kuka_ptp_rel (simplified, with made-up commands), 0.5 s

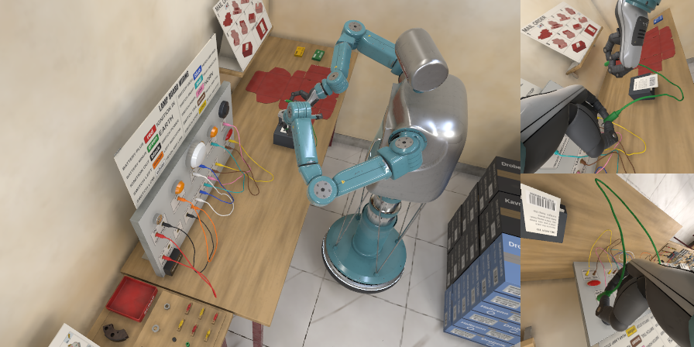R joints 108 22 -100 120 41 -72 -33, 521 -22 321, 97 -17 -19, -1 71 -71, 1, tips 18 35 106, 18 56 108, 6 45 62. L joints 73 41 -49 111 74 -83 12, 484 132 297, 1 0 -100, -67 74 -1, 0, tips 18 -36 105, 19 -57 107, 7 -45 63. Torso joints 353. Base. Camera 242 1184 1329, 20 -61 -77, -95 -32 0

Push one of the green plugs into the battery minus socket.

R: PTP_REL {A1 0.96, A2 -1.04, A3 -0.05, A4 -0.39, A5 0.98, A6 -0.72, A7 0.79}
R: GRIP(0.0)
L: PTP_REL {A1 2.07, A2 0.45, A3 1.36, A4 -4.07, A5 3.82, A6 -1.40, A7 -5.49}
